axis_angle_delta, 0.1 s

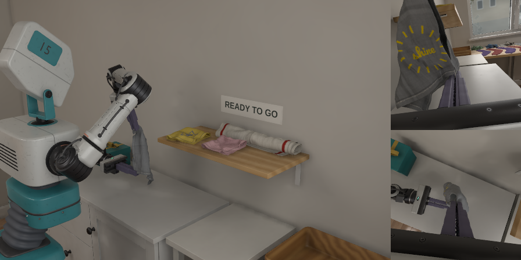R 481 17 350, 34 7 -94, 25 -97 2, 3. L 472 21 141, 13 -99 -7, -99 -13 0, 2. Base. Camera -529 -1360 839, 68 68 -29, 71 -71 -1

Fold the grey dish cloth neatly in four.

right position: 0.0 0.1 0.0; rotation: -0.40 -0.08 0.91 2.7; gripper: 0.5
left position: -0.5 1.3 0.2; rotation: 0.90 0.17 0.41 1.2; gripper: 0.4
base: 0.0 0.0 0.0
